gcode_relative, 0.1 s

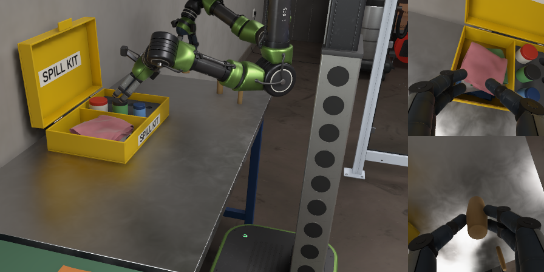R 475 -262 158, -1 -1 -100, -44 -90 1, 22, tips 0 -20 145, 12 19 147, -12 19 146. L 485 325 201, 64 0 -77, 11 -99 10, 26, tips 0 22 145, 12 -21 147, -12 -21 146. Base. Camera -96 1570 713, 23 -87 -43, -96 -27 4

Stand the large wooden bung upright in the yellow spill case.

T1 G91 G1 X11.0 Y18.9 Z-0.1 A-0.2 B-0.2 C1.7 S7.6
T2 G91 G1 X0.0 Y0.0 Z0.0 A0.0 B0.0 C0.0 S26.8
